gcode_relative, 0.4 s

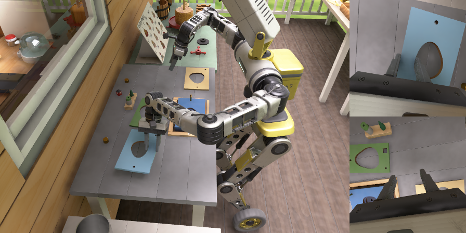R 397 -261 169, 38 -4 -93, -11 -99 0, 58. L 518 216 71, 11 39 -91, 96 -28 0, 35. Base. Camera 480 1007 956, -5 -74 -67, -100 9 -2

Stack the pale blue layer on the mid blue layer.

T2 G91 G1 X-17.6 Y-34.1 Z38.4 A0.0 B0.1 C-24.5 S0.0
